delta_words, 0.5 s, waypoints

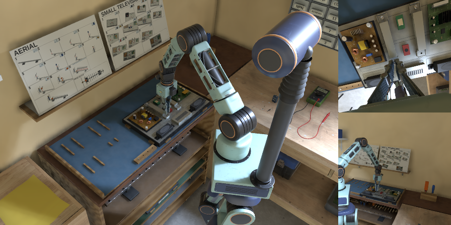R 2 1211 1339, -1 100 0, 65 0 76, 7. Base. Camera 1299, 1 68 74, 100 -1 0

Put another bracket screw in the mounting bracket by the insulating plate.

R down 9 away 1 tipaway 0 close 7 B500500500
